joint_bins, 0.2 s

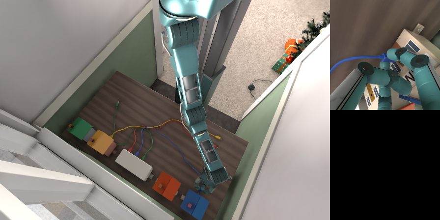R joints -66 28 55 9 -89 55, 313 414 48, 48 8 -87, 86 16 49, 21, tips 0 29 106, 11 6 154, -12 7 154. Torso joints 753. Base. Camera 463 308 1083, -29 -29 -91, -70 72 -1

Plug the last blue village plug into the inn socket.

129 134 115 129 134 127 11 128 128 128 128 128 128 128 128 128 128 128 128 128
